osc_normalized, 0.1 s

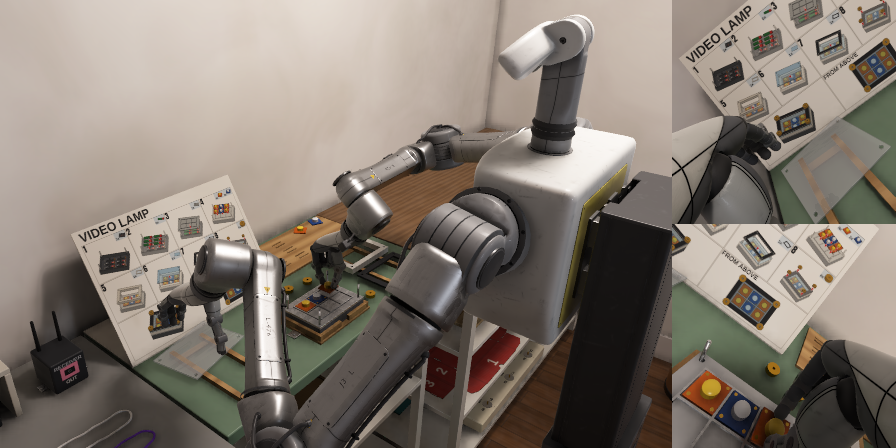R 531 -22 67, 0 0 -100, 100 1 0, 9, tips 15 31 134, 18 64 136, 7 48 68, -11 47 60. L 542 350 122, 0 0 -100, -100 0 0, 104, tips 8 20 127, 25 -123 129, 7 -122 130, -12 -123 125. Base. Camera -246 914 830, 56 -70 -45, -78 -63 1

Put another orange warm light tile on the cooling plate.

[0.004, -0.002, -0.006, -0.012, 0.018, -0.014, 1.00, 0.000, 0.000, 0.000, 0.000, 0.000, 0.000, 0.000, 0.000, 0.000, 0.000, 0.000, 0.000, 0.000, 0.000, 0.000, 0.000, 0.000, 0.000, -1.00, 0.000, 0.000, 0.000, 0.000, 0.000, 0.000, 0.000, 0.000, 0.000, 0.000, 0.000, 0.000, 0.000, 0.000, 0.000]
